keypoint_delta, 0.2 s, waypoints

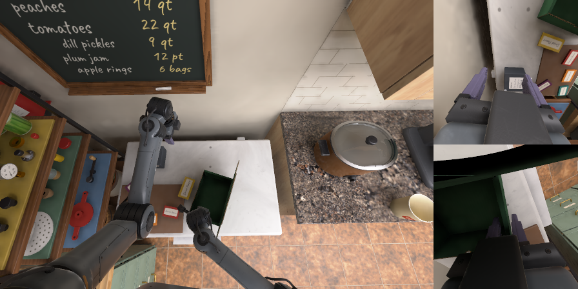R -71 934 -13, 0 100 0, -31 0 -95, 27. L -196 756 347, 0 100 0, -19 0 -98, 78. Base. Camera 1864, 0 93 36, 100 0 0

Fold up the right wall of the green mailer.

R499500500494499475510500526 L500500500
